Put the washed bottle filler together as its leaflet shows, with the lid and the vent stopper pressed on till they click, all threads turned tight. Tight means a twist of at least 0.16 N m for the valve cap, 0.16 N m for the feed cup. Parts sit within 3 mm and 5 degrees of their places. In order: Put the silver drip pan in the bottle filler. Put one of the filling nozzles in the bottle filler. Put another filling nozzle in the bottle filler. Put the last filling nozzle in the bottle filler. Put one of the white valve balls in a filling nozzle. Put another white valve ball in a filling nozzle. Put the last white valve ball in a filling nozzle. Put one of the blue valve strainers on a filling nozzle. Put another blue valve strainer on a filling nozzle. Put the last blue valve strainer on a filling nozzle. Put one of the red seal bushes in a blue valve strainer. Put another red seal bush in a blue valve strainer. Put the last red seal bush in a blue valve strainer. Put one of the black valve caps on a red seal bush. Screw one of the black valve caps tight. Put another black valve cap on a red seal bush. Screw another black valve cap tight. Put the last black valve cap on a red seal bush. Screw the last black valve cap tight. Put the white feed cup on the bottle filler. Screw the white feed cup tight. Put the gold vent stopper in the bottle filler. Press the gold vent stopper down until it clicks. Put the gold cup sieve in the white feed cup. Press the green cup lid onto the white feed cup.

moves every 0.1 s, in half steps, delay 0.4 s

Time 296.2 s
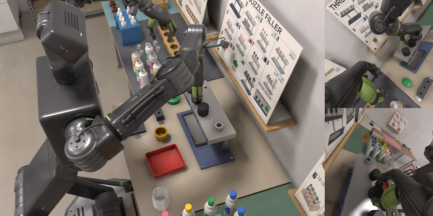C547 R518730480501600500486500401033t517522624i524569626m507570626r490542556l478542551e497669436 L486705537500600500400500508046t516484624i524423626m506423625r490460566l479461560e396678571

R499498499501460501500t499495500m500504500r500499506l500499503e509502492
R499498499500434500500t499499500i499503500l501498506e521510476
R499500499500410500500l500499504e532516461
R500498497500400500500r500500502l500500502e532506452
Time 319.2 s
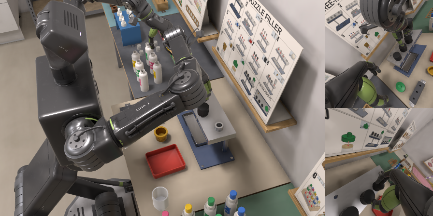C547 R520722471500600501570501428046t514517624i524577625m506579625r490540565l479539559e507660410 L488710519499600499401499516067t515494624i524412625m506412625r490460566l479461560e407668570

R508490386500442500500 L502532385497516500500e605456446
R506492387499442501500t501500500e462540325 L499532385497516500500e607464437
R506494387497442500500 L498532387500514500500e610476428
R508496386499442499500 L497534385500514500500e611488420
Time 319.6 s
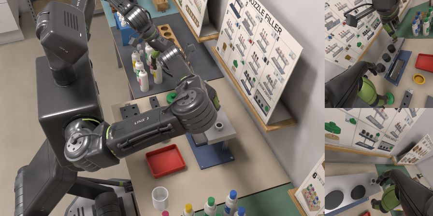C547 R522719447499600502594501465045t514517624i524577625m507577625r490540565l479539559e507654376 L490718495497600500404497528067t515494624i524412625m506412625r490460566l479461560e427656563

R509498387500442500500 L496534388499514499500e603496411
R509502390500442500500 L493534391497516500500
R509506393500442500500 L492534392497516500500
R506508414500452500500 L492534392497514497500
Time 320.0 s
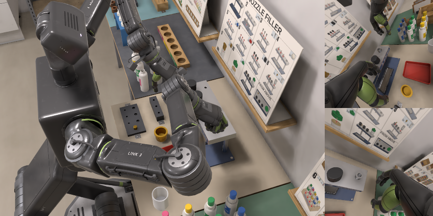C547 R524718423500600500600500508045t515517624i524577625m507577625r490540565l479539559e495665339 L490725470497600500408497538067t515494624i524412625m506412625r490460566l479461560e451650547

R505508437499464499500 L489536392497514497500e568526393
R502504466499480499500 L489536395499514499500e556526391
L488536393499516499500e550546397
L485536393499516496500e552590414
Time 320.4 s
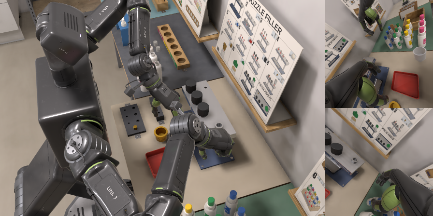C547 R526719399500600501588500548045t515517624i524577625m507577625r490540565l479539559e472681317 L489733446497600500413497549067t515494624i524412625m506412625r490460566l479461560e470654526

L483536394499516496500e547624423
L483538394497516497500e533636423
L483542397500514497500e519638422
L485544420500512497500e502624436
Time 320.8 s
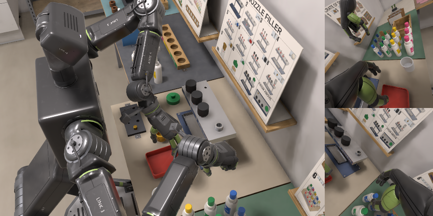C547 R527720393500600500581500559045t515517624i524577625m507577625r490540565l479539559e468684315 L487742422498600500419498558067t515494624i524412625m506412625r490460566l479461560e482665504

L487542450500508497500e494600463
L494526478e494556484
L496512496499502499500e496524493
L500500503
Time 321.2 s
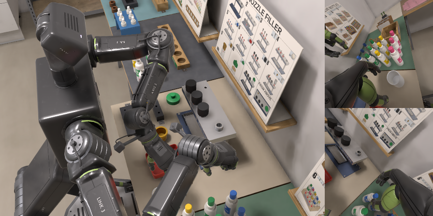C547 R527720393500600500581500559045t515517624i524577625m507577625r490540565l479539559e468684315 L483751399499600500426499567067t515494624i524412625m506412625r490460566l479461560e486693489

hold
hold
hold
hold
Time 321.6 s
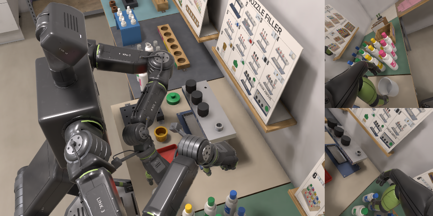C547 R527720393500600500581500558045t515517624i524577625m507577625r490540565l479539559e468684315 L482755394500600500428500569067t515494624i524412625m506412625r490460566l479461560e485700487

R496496504 L498498504
hold
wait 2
R497498500 L496510501e497514497
L494522503e494532500
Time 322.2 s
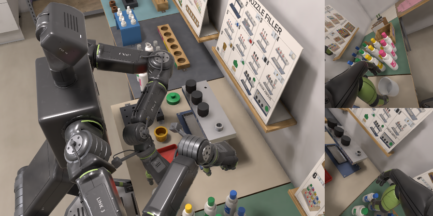C547 R527720393500600500581500558045t515517624i524577625m507577625r490540565l479539559e468684315 L483755395500600500428500569067t515494624i524412625m506412625r490460566l479461560e485700487

L496528504e490548501
L497530503t500494500i500505500m500505500e487552501
L499530501e484556501
L499528501t500494500i500505500m500505500e484552501
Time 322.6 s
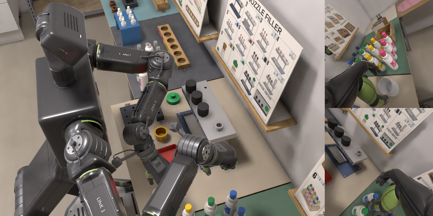C547 R527720393500600500581500558045t515517624i524577625m507577625r490540565l479539559e468684315 L482757395500600500428500569067t515494624i524412625m506412625r490460566l479461560e484703487

L497516503t500495500i500505500m500505500e489532497
Lt500496500i500505500m500505500
L499498501t500496500i500505500m501505500
Lt500499500i499500500m501500500
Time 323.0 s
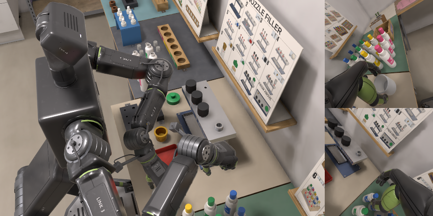C547 R527720393500600500581500558045t515517624i524577625m507577625r490540565l479539559e468684315 L482764395500600500428500569058t515489624i524416625m506416625r490460566l479461560e481715488

Lt500493500i499503500m500502500r500500499l500500499
Lt501486498i499506499m500505499r500500497l501500497
Lt501482497i499508499m500508498
Lr500500497l501499497
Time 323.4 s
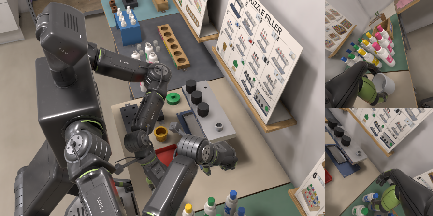C547 R527720393500600500581500558045t515517624i524577625m507577625r490540565l479539559e468684315 L482765395500600500428500569052t515487624i524420626m506420625r490460566l479461560e481716489

L499496501t501483497i499510499m500510498r500500497l501499497
L500482503r500500497e496508496
L504462507501496499500r500500497l500500498e493518501
L518442527500488500500t501482497r500500497l500500498e495512510
L536428546499480499500
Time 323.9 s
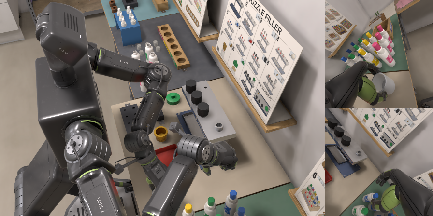C547 R527720393500600500581500558045t515517624i524577625m507577625r490540565l479539559e468684315 L482765395500600500428500569049t515485624i524420625m506421625r490460562l479460556e481716489

L548426562499472499500r500499498l500499498
L554430570500468500500e520436546
L557432573499468501500e524400554
L558430571500468500500r499499499l500499499e519382558
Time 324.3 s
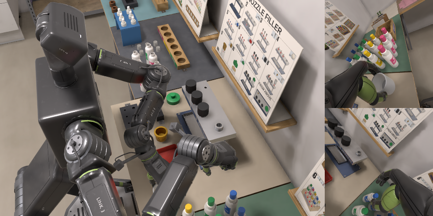C547 R527720393500600500581500558045t515517624i524577625m507577625r490540565l479539559e468684315 L485756399500600500424500565049t515485624i524421625m506421625r490460559l479460553e481717492

L556430571500468500500e507400550
L556428571500466500500e499430547
Re500500500 L556426571500464500500r500498499
L557428570500462500500
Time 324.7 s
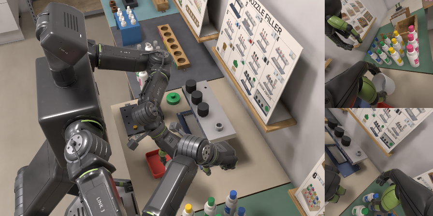C547 R527720393500600500581500558045t515517624i524577625m507577625r490540565l479539559e468684315 L498741413500600499411501545049t515485624i524421625m506421625r490459557l479459552e485699504

L563428564500460500500
L566438562501456501500
L575448559503454500500
L580464557503454500500
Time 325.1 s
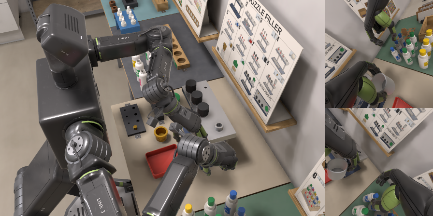C547 R527720393500600500581500558045t515517624i524577625m507577625r490540565l479539559e468684315 L510726428501600498402501521049t515485624i524421625m506421625r490458556l478458551e483686513

L570490545501462501500
L552508531501474501500
L526510517501488499500
L505502506
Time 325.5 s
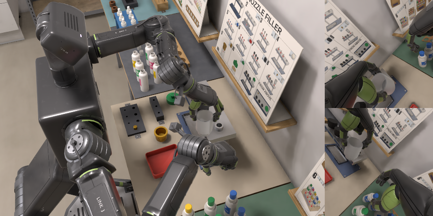C547 R527720393500600500581500558045t515517624i524577625m507577625r490540565l479539559e467684315 L528713443500600499401500484049t515485624i524421625m506421625r490457556l478458551e483680513

L497498503
hold
L497498503499500501500
L502502511490500504500
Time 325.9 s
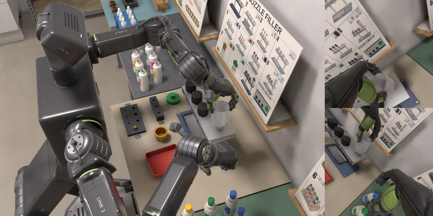C547 R527720393500600500581500558045t515517624i524577625m507577625r490540565l479539559e468684315 L535715447500600499404499472049t515485624i524421625m506421625r490457556l478458551e483680512

L506506519483500508500
L505510517481500509500
L502512511487498506500
L498508504494500503500
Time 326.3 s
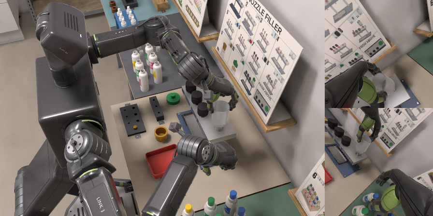C547 R527720393500600500581500558045t515517624i524577625m507577625r490540565l479539559e467684315 L536715448499600497404498472049t515485624i524421625m506421625r490457556l478458551e483681513

L496504498
L495500494
L492500491503500497500
L489498488510500493500
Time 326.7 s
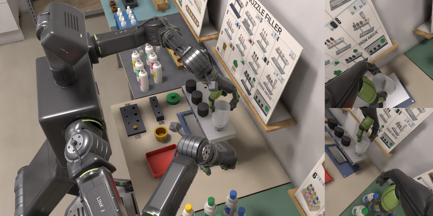C547 R527720393500600500581500558045t515517624i524577625m507577625r490540565l479539559e467684315 L537718450494599487404490472049t515485624i524421625m506421625r490457556l478458551e482685517

L488498487516500491500
L491502490515500492500
L492504494512500495500
L496508501
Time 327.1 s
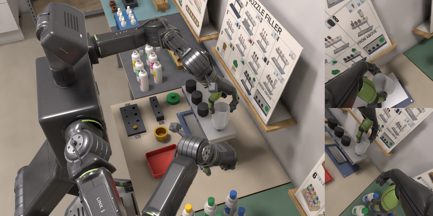C547 R527720393500600500581500558045t515517624i524577625m507577625r490540565l479539559e467684315 L536718448495599489404492473049t515485624i524421625m506421625r490457556l478458551e483685516

L497508503
hold
hold
hold
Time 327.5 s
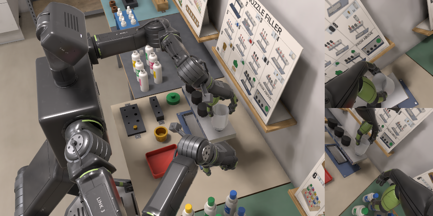C547 R527720393500600500581500558045t515517624i524577625m507577625r490540565l479539559e467684315 L535719447501600499404500472049t515485624i524421625m506421625r490457556l478458551e483684512

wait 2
L497498500500546500500e489500536
L497498500500592500500
L497498503497606500500
Re501500501 L497498503497606500500e479520554
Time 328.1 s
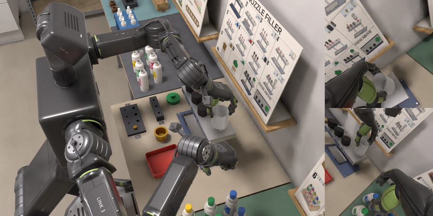C547 R527720393500600500581500558045t515517624i524577625m507577625r490540565l479539559e467684315 L535720447500600499404500472049t515485624i524421626m506421625r490457556l478458551e483684513

L496498501499602499500
L496498501499596499500
L496498501499594501500e503518492
L496498501499592501500
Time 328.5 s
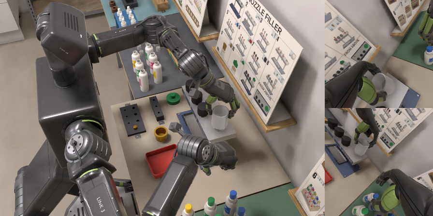C547 R527720393500600500581500558045t515517624i524577625m507577625r490540565l479539559e467684315 L535720447499600499406500533049t515485624i524421625m506421625r490457556l478458551e479687526

L496498501499594499500
L496498501499600499500
L496498501500602500500
L496498501500590500500e525466408
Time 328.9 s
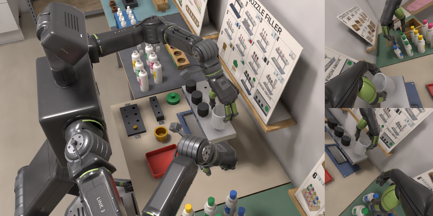C547 R527720393500600500581500558045t515517624i524577625m507577625r490540565l479539559e467684315 L535720447499600500458499591049t515485624i524421626m506421625r490457556l478458551e479691525

Re501506501 L496500501500576500500e516450410
L496500501500566500500e510452397
L496498504500550500500
hold
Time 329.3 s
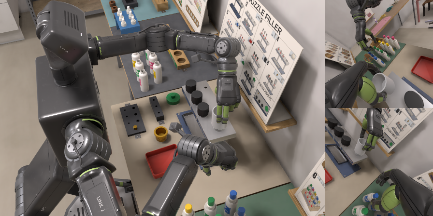C547 R527720393500600500581500558045t515517624i524577625m507577625r490540565l479539559e467684315 L535721447499600500520500598049t514485624i524421626m506421625r490457556l478458551e485689508

L494498503501506499500
hold
Li500508499m499508498
L496498501501500499500t501491499i500504499m500504499
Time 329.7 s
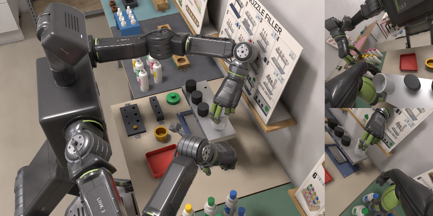C547 R527720393500600500581500558045t515517624i524577625m507577625r490540565l479539559e468685315 L535720447498600500559501581049t514485624i524422626m506422625r490457556l478458551e486683493

L496498501500502497500t501500500i499500500m501500500e499492499
L497498503499492496500t500502500i500498500m501498500e503490521
L498498504500472497500t500503500i500496500m500496500
L498500504500448500500t500505500i500493500m500493500r500501502l500501501
